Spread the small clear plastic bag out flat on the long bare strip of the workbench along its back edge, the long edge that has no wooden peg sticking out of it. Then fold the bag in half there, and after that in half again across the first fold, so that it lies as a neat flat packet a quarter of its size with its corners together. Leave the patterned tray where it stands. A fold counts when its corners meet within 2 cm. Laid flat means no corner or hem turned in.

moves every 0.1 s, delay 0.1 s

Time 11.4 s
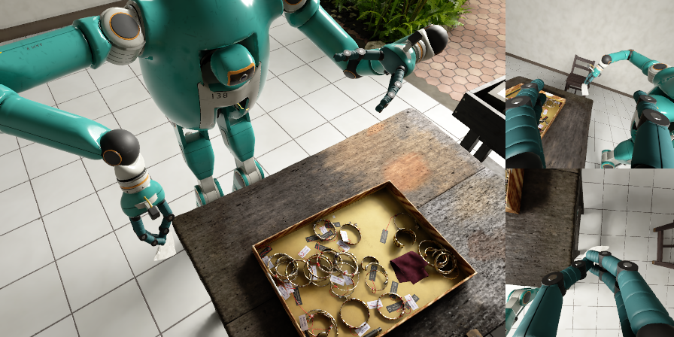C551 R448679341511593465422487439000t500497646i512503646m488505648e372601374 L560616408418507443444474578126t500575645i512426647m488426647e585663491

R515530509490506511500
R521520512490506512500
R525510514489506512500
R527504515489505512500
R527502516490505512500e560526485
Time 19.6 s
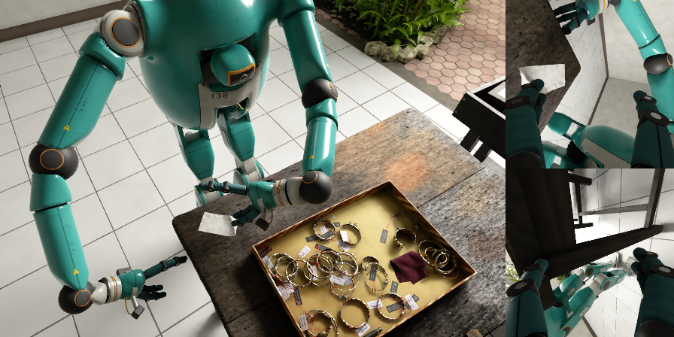C551 R444722335569560541448580470126t500428646i512571647m488571646e392641369 L481674363413547516454412509126t500575645i512426647m488426647e542643427

L496510501500504499500
L498512501
L499512500
L500511499
L500509499
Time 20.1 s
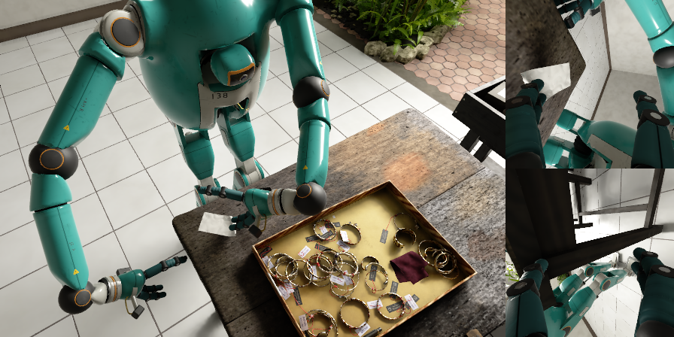C551 R444722335569560541448580470126t500428646i512571647m488571646e392641369 L480680363414547519454412511126t500575645i512426647m488426647e537641425

L500505500
hold
hold
hold
L500502500
L500504500
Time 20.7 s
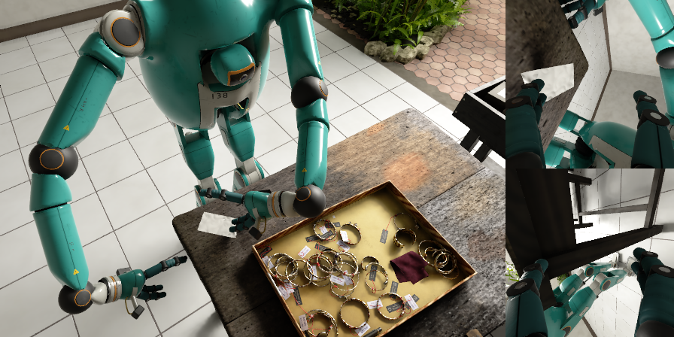C551 R444721335569560541448580470126t500428646i512571647m488571646e392641369 L480681363414548519454412511126t500575645i512427647m488427647e536641425

L500505500
L499505500
Li500496499m500496499
Li500495498m500495498
Li500494498m500493498
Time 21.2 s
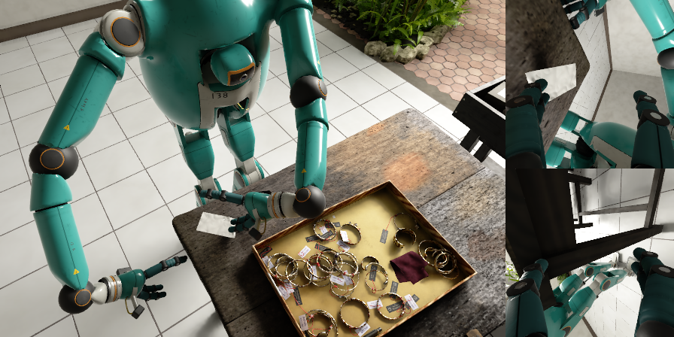C551 R444722336569560541448580470126t500428646i512571647m488571646e392641369 L480682363415548519453412511126t500575646i512430648m488430648e536640425

Li500493497m500493497
L500504500501499501500i500492497m500492497
R499501498 L497504498500495503500i500491496m500491496
R497502498 L494504495500491505500
R496502498 L491504493499486507500i500490496m500490496
R496502497 L488504491499482508500m500490496
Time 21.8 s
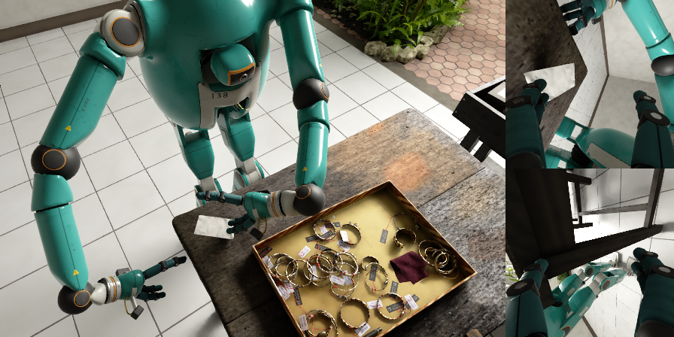C551 R443722335569560541448580470126t500428646i512571647m488571646e393642370 L477681360410542505458409505126t500575646i512428647m488429648e540647429

R498501498 L488504490499480509500i500490496m500490495e505538526
L488505489499480510500m500490495e498536526
R500500499 L487505489499480510500m500490495e495533526
L486505489499480509500m500490496e492531525
L486505489499480509500i500491496m500490496
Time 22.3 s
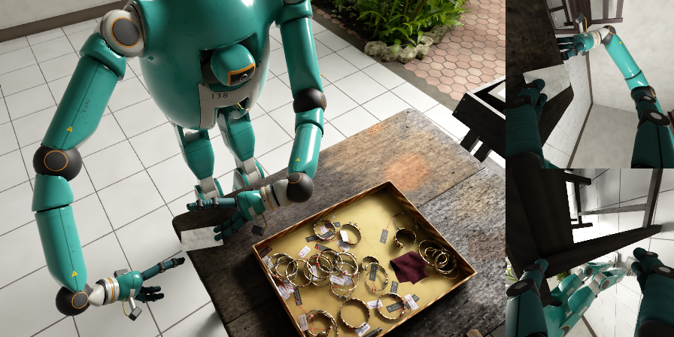C551 R443722335569560541448580470126t500428646i512571647m488571646e394642369 L471680354408530474471404495126t500575645i512427647m488427646e540664442

L487504489498480509500i500491496m500489496
L489504491498484508500
L492504494499488506500i500491496
L496505496500493504500
L498505499500497502500
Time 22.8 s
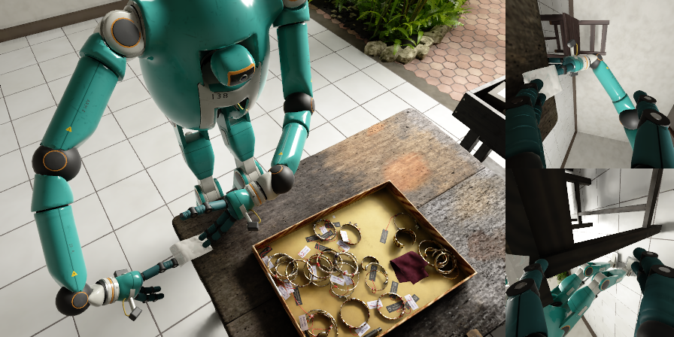C551 R443722335569560541448580470126t500428646i512571647m488571646e393642369 L467679349415518451484402491126t500575645i512425646m488425646e535673450

Li500493497m500492496
hold
R500500500 Li500494497
R500496500
R501491500 Li500494497m500493497
R502487500
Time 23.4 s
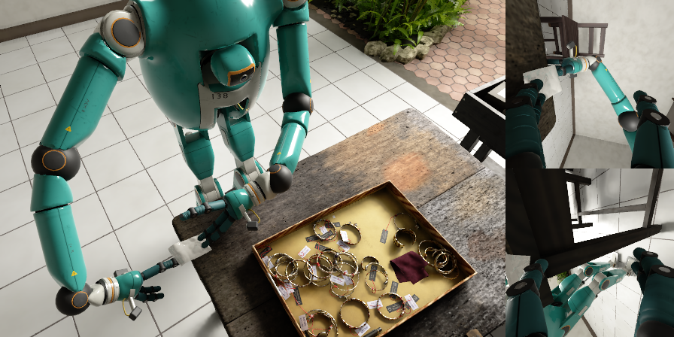C551 R443721335569560541448580470126t500428646i512571647m488571646e392640369 L466679349415518450484402491126t500575645i512425646m488425646e535673450

R502485501 Li500494497
R501483501 Lm500493497
R501483501 Li500495498
R502484501
R504485502e494485498 Lm500493497
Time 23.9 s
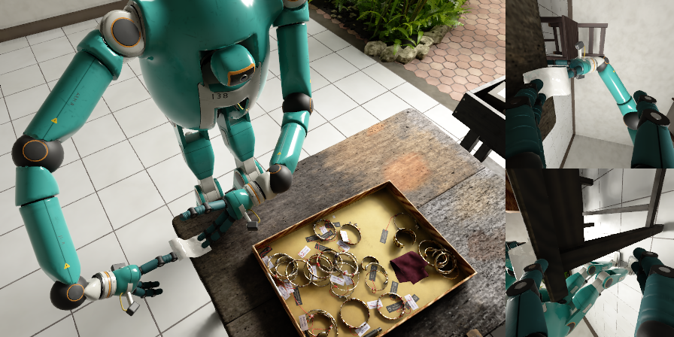C551 R444712335569560541448580469126t500428646i512571647m488571646e385632369 L466679349415518450484402491126t500575645i512425646m488425647e535673450

R508487504
R510490506
R512494507 Lm500494497
R513495507 Li500495498m500494496
R514497508
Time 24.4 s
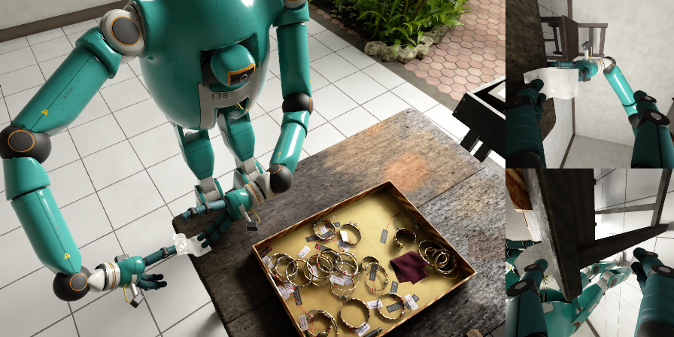C551 R449707338569560541448580469126t500428646i512571647m488571646e383627369 L466679349415518450484402492126t500575645i512425646m488426647e535673450

R514498508 Li500495498
R512500507
R509501506 Lm500494498
R506501504 L502504501
R503501502 L504504502
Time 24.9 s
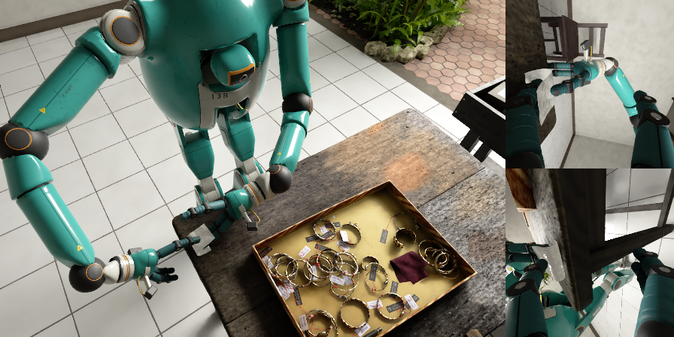C551 R455706342569560541448580469126t500428646i512571647m488571646e383626369 L466679349415518450485402492126t500575645i512426647m488426646e535673451

R503502501 L507504504m500494498
R505503502 L511504506
R505504503 L512504507
R505504503 L512504506i500494497
R503504502 L509504505
